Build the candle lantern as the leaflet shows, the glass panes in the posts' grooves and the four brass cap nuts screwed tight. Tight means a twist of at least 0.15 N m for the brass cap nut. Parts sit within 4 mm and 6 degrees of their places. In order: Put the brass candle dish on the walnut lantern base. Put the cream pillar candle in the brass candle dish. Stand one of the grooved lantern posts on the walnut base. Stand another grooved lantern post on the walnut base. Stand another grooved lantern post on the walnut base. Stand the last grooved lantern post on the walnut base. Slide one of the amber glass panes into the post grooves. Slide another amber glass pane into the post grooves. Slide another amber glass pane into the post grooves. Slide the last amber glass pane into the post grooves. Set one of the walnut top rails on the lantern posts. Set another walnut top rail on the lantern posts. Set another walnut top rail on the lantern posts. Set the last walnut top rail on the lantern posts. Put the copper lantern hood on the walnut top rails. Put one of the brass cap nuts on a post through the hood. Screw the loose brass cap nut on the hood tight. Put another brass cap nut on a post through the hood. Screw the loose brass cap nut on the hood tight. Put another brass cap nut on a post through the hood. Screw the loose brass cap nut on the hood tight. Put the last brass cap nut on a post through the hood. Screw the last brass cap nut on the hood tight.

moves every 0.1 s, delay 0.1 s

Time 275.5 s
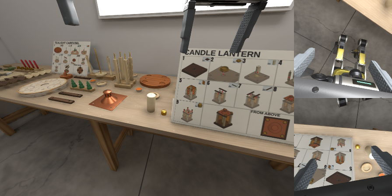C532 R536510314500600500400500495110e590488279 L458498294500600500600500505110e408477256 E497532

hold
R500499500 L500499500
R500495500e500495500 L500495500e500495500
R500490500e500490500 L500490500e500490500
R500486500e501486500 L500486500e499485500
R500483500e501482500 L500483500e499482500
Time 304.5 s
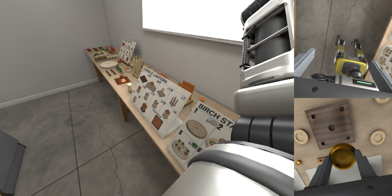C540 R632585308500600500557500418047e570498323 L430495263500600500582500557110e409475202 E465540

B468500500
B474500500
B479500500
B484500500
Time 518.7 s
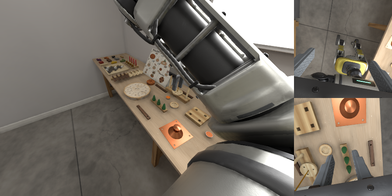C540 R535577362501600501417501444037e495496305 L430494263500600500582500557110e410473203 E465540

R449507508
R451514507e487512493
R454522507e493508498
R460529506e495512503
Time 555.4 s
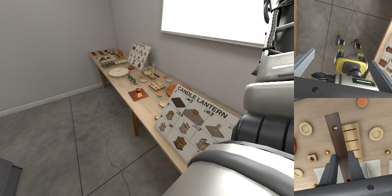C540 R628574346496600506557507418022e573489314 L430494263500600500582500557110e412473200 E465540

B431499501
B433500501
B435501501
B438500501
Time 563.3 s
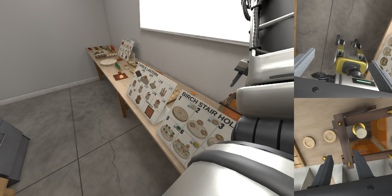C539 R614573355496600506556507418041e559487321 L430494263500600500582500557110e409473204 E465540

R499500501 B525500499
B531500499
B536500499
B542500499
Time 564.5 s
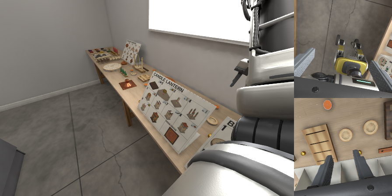C540 R614573355496600506556507418041e558487323 L430494263500600500582500557110e407473206 E465540

B572500498
B573500498
B574499498
B574499498
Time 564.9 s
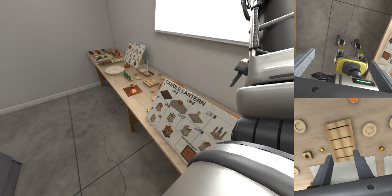C540 R614573355496600506556507418041e557487323 L430494263500600500582500557110e407473206 E465540

B573500498
B572500498
B571500498
B569500498
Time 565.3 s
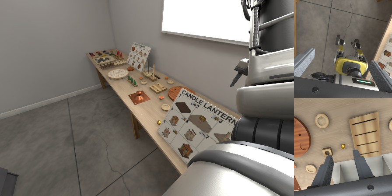C540 R614573355496600506556507418041e558487323 L430494263500600500582500557110e408473206 E465540

B566500498
B563500498
B560500499
B557500499
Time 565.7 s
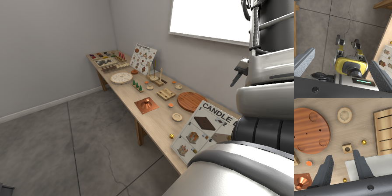C540 R614573355496600506556507418041e558487322 L430494263500600500582500557110e408473205 E465540

B552500499
B547500498
B542500498
B538500499
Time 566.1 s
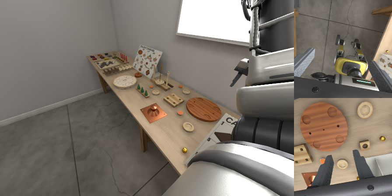C540 R614573355496600506556507418041e559487321 L430494263500600500582500557110e409473205 E465540

B532500500
B526500499
B520500499
B514500500
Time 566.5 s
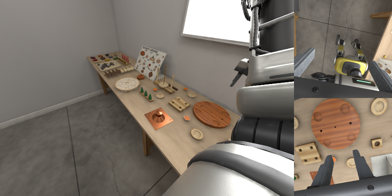C540 R614573355496600505556507418041e559487320 L430494263500600500582500557110e409473204 E465540

B508500500
hold
hold
hold
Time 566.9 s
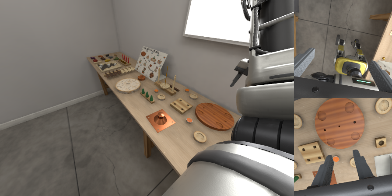C540 R614573355496600506556507418041e560487320 L430494263500600500582500557110e410473203 E465540

hold
hold
B501500500
B507500500
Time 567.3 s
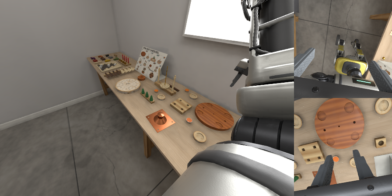C540 R614573355496600506556507418041e560487320 L430494263500600500582500557110e410473203 E465540

B516500500
B526500500
B536500500
B544500500
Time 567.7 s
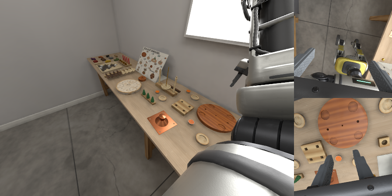C540 R614573355496600506556507418041e558487322 L430494263500600500582500557110e408473205 E465540

B551500500
B556500500
B561500500
B565500500
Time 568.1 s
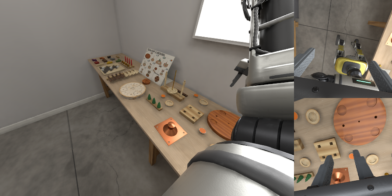C540 R614573355496600506556507418041e558487323 L430494263500600500582500557110e408473206 E465540

B568500500
B569500501
B569500501
B567500500
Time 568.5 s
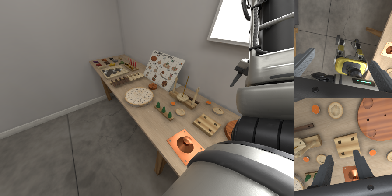C540 R614573355496600506556507418041e557487323 L430494263500600500582500557110e408473206 E465540

B564500500
B560500500
B554500500
B547500500
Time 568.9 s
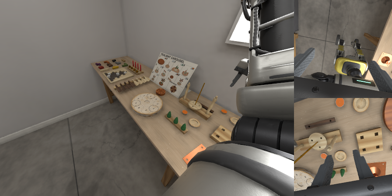C540 R614573355496600506556507418041e558487322 L430494263500600500582500557110e408473205 E465540

B539500500
B531500500
B522500500
B513500500
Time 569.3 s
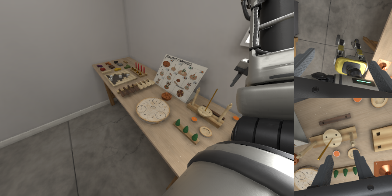C540 R614573355496600505556507418041e559487320 L430494263500600500582500557110e409473203 E465540

hold
hold
hold
hold
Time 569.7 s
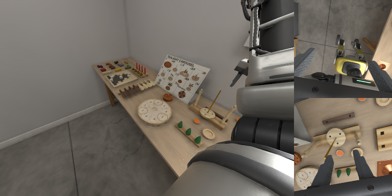C540 R614573355496600506556507418041e559487320 L430494263500600500582500557110e410473203 E465540

hold
R514501505500511500496
R528504509499523499500
R536515511498531499500
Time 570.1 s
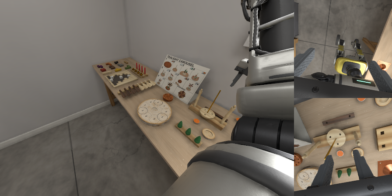C540 R618573356497600506547507412036e563492322 L430494263500600500582500557110e410473203 E465540

R536526512498536500500
R531536509499538500500
R523544506499538499500
R514548504499539499500
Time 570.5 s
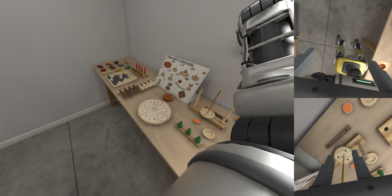C540 R632585360500600504496504400037e572509328 L430494263500600500582500557110e409473203 E465540

R508549503499539500500
R504550502499538501500
R503549500499537501500
R501541500499532500500
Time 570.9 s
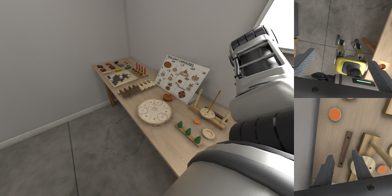C540 R635607361500600501442501418037e577525330 L430494263500600500582500557110e410473203 E465540

R500532500500525500500
R499524500500516500500
R500517500500508500500
R500509500
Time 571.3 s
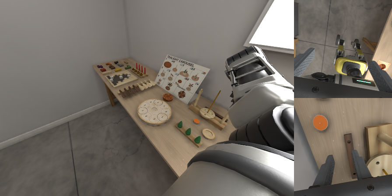C540 R635620361500600500419500441037e579534330 L430494263500600500582500557110e410473203 E465540

hold
hold
hold
hold
R491505504
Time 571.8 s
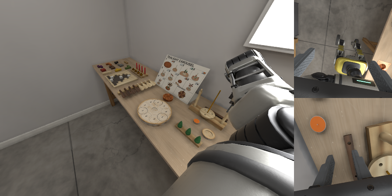C540 R636622361500600500419500442037e579534329 L430494263500600500582500557110e410473203 E465540

R482511508
R481520509
R484528508
R491530504
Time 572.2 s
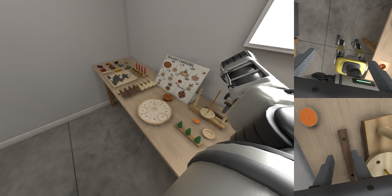C540 R629628364500600500419500442037e576538331 L430494263500600500582500557110e410473203 E465540

R497527501500500501500e501527496
R500519500e501523496
R500511500e499514497
R500505500
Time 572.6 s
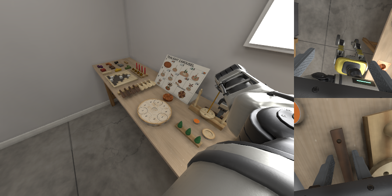C540 R627638365499600500418499442037e576547330 L430494263500600500582500557110e410473203 E465540

hold
R500500500
hold
R500500500500500500464
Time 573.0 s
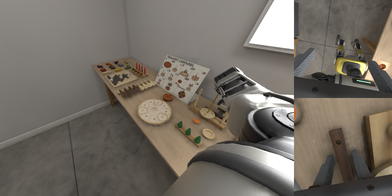C540 R627639365499600500419500442037e576548330 L430494263500600500582500557110e410473203 E465540

hold
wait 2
R500499500
R500494500
R500487500500499500500
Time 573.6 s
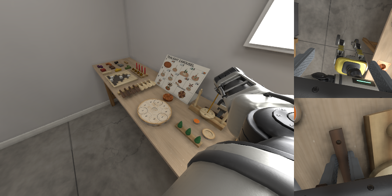C540 R628639365499600500419500442021e576547330 L430494263500600500582500557110e410473203 E465540

R500478500500496500500e489485506
R500469500500492500500
R500458501500487500500
R500450500500484500500
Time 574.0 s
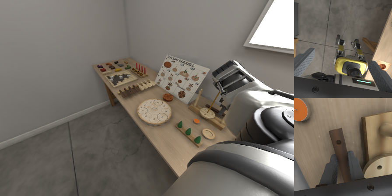C540 R628628365500600500424500435021e572538333 L430494263500600500582500557110e410473203 E465540

R499446500500483500500
R500446499499482500500
R500446500499482500500
R500446500499482500500
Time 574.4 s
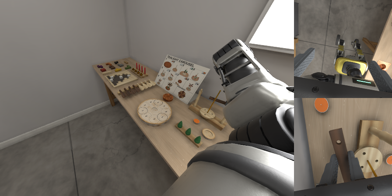C540 R628604365500600500443500418021e567523334 L430494263500600500582500557110e410473203 E465540

R500446500500482500500
R500448498500482500500
R500456487500483500500
R502466475499484500500
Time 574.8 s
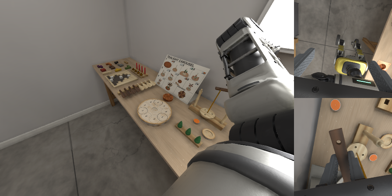C540 R628581364500600501467500406021e564510332 L430494263500600500582500557110e410473203 E465540

R502481472500487500500
R501494477500491500500
R501500487499496500500
hold
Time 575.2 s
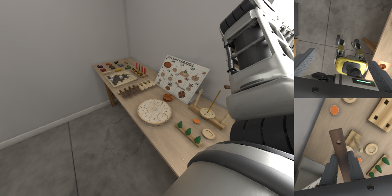C540 R628575354500600501483501401021e562504330 L430494263500600500582500557110e410473203 E465540

hold
hold
B499500500
B497500500
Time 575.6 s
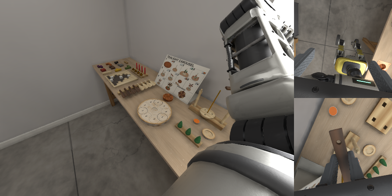C540 R628575353500600500483500401021e562505330 L430494263500600500582500557110e410473203 E465540

B494500500
B490500500
B486500500
B481500500
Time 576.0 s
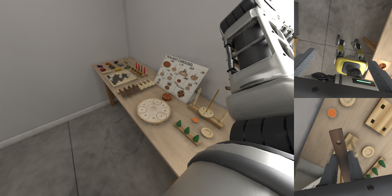C540 R628575353500600500483500401021e562505330 L430494263500600500582500557110e410473203 E465540

B477500500
B473500500
B469500500
B465500500
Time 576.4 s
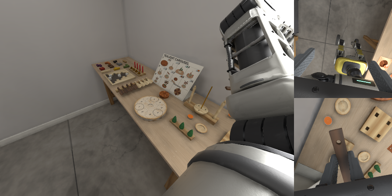C540 R628575353500600500483500401021e562505330 L430494263500600500582500557110e410473203 E465540

B462500501
B458500501
B454500500
B451500500
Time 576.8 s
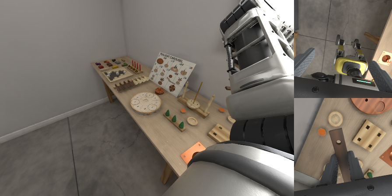C540 R629575353500600500483500401021e562505330 L430494263500600500582500557110e410473203 E465540

B448500500
B445500500
B442500500
B439500501
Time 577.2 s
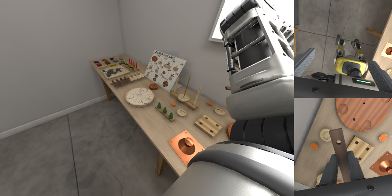C540 R628575353500600500483500401021e562505330 L430494263500600500582500557110e410473203 E465540

B437500501
B435500500
B433500500
B430500500
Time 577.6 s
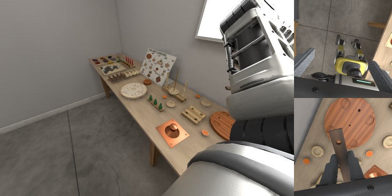C540 R628575353500600500483500401021e562505330 L430494263500600500582500557110e410473203 E465540

B429500501
B428500501
B426500500
B425500500
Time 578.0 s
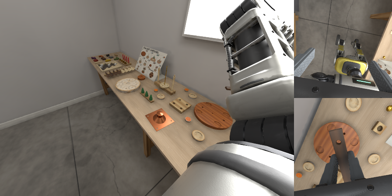C540 R628575353500600500483500401021e562505330 L430494263500600500582500557110e410473203 E465540

B425500500
B425500501
B424500501
B424500501
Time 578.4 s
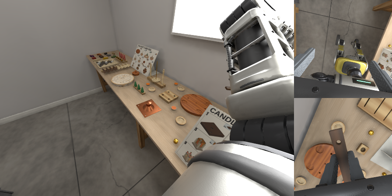C540 R628575353500600500483500401021e562505330 L430494263500600500582500557110e410473203 E465540

B424500500
B425500500
B425500500
B426500500
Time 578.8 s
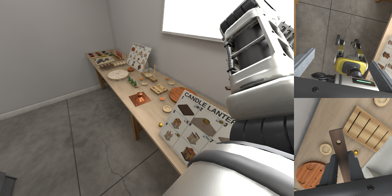C540 R628575353500600500483500401021e562505330 L430494263500600500582500557110e410473203 E465540

B428500500
B430500501
B431500501
B432500501
